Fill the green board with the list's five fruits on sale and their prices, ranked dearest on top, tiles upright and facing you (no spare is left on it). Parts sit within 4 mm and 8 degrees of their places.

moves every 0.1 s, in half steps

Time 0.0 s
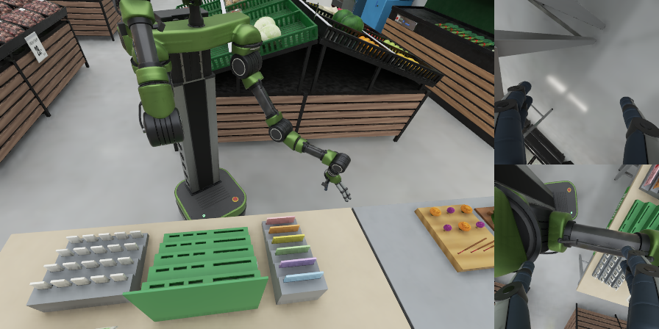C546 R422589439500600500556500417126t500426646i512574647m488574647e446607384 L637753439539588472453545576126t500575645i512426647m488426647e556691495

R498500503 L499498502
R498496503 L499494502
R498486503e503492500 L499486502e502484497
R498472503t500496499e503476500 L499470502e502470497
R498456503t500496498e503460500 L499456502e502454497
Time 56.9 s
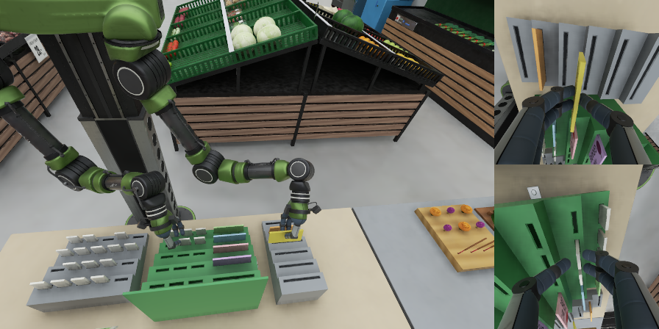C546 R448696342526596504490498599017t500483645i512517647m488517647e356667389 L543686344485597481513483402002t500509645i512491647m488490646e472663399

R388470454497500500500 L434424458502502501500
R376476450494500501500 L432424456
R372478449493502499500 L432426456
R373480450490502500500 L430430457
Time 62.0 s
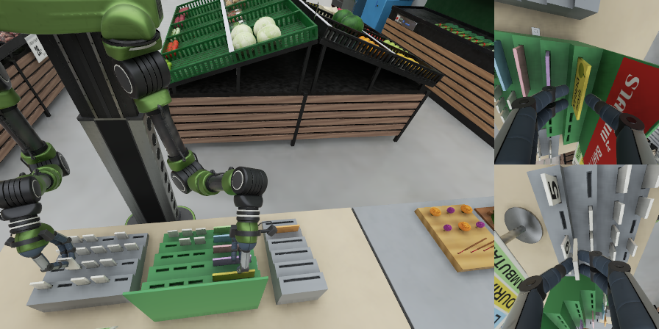C546 R377682318527596489493513599002t500490645i512509647m488509647e319675402 L504666313487594470515472405029t500524645i512478647m488478646e455669392

R618510548509498502500 L576508610m500486500
R618516548510498500500 L578512614507502501500
R618518548510496500500 L578514614507502501500
R615520548508496499500 L578514614510502500500
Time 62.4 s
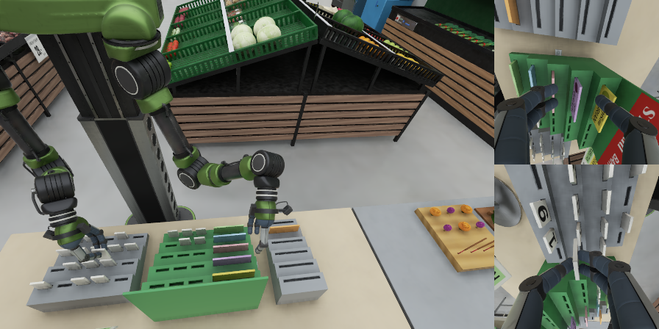C546 R397684326526596494491508599002t500490645i512509647m488509647e326675397 L517668331486595473515475404055t500537645i512464647m488465646e460669397

R615522548508498499500 L578516614510502500500
R615524548507498501500 L577516615510502500500
R615526548507498501500 L577516615510502500500
R612526549506498499500 L575518614
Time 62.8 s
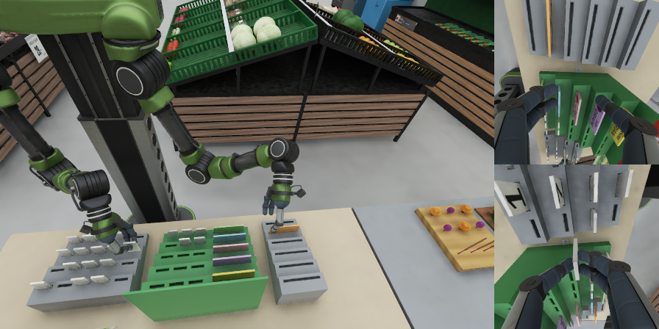C546 R416688333525597499490504599002t500490645i512509647m488509647e335673393 L530671350485596478514480403056t500537645i512464647m488465646e466667402

R612528549506498499500 L578520614507500501500
R603528547 L573522607
R587528539 L566522596
R563528530 L550524576503500500500
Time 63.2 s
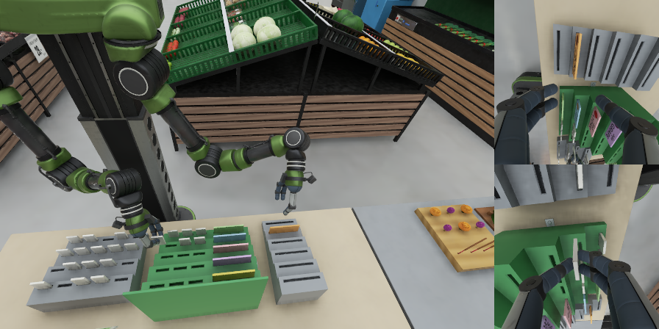C546 R434693341525597502489501599002t500490645i512509647m488509647e345671391 L543675368484597480514482403056t500537645i512464647m488465646e473664407

R539526518 L531524551
R517522511 L513522528
R505516504 L503518512
R499510502 L499510504
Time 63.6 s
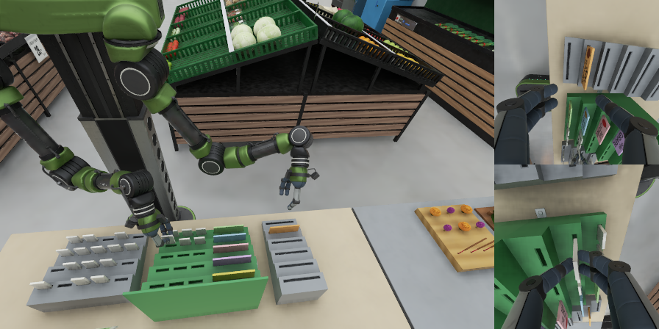C546 R439697343525597502489501599002t500490645i512509647m488509647e347670391 L547679375485597481514483402056t500537645i512464647m488465646e475663410

hold
hold
L499500502
hold
hold
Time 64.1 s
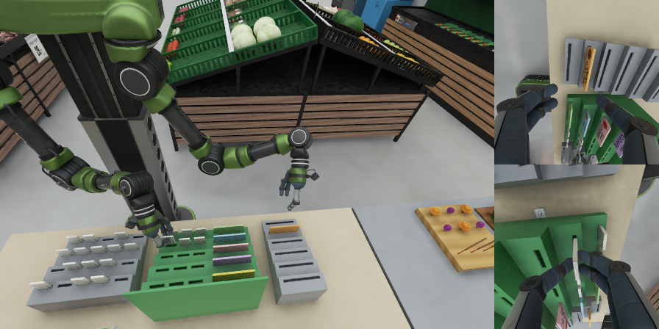C546 R440698343525597502489501599002t500490645i512509647m488509647e347670392 L548680375485597481514483402056t500537645i512464647m488465646e475663410

R498506503498500499500
R498512503496498499500
R498520503
R499524502
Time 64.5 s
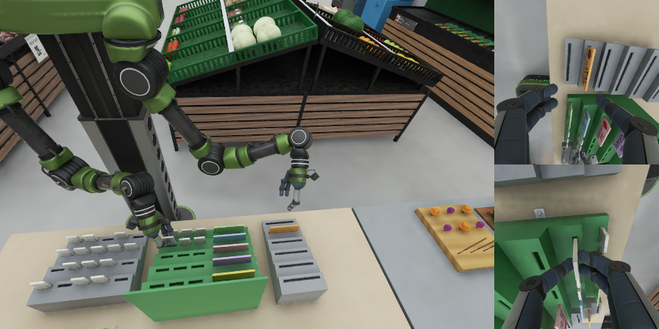C546 R440700343526597500488503599002t500490645i512509647m488509647e346671392 L548680375485597481514483402056t500537645i512464647m488465646e475663410

R497528500
R498526499503500500500
R497518500t500507497i500492496
hold
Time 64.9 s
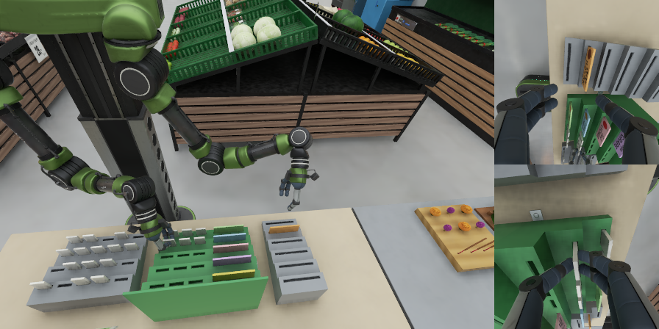C546 R440704343526597501488502599002t500490645i512509647m488509647e345671392 L548680375485597481514483402056t500537645i512464647m488465646e475663410

hold
hold
R499498502t500505498i500495498m500495498
R499496502t500502499i500498499m500498499
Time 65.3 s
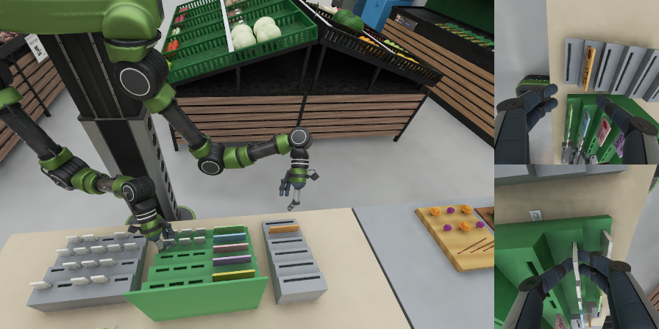C546 R440705343526597501488502599002t500490645i512509647m488509647e345671392 L548680375485597481514483402056t500537645i512464647m488465646e475663410

R499492502t500499500i500501500m500501500
R499486502t500498500i500502500m500502500
R499474502t500497500i500503500m500503500
R494462501t500496500i500504500m500504500
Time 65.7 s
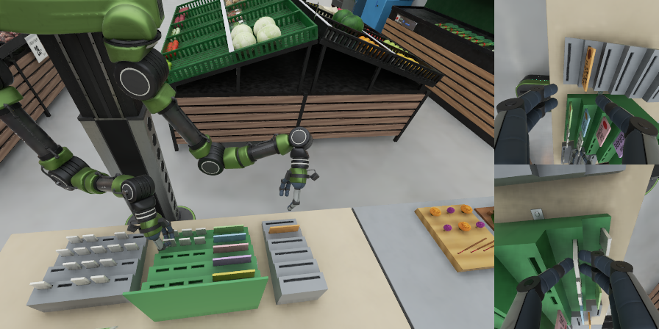C546 R440702343526597501488502599007t500487645i512511647m488511647e346671392 L548680375485597481514483402056t500537645i512464647m488465646e475663410

R475454496t500495500i500506500m500506500
R449452487t500496500
R412462479497502500500
R384470472496502499500
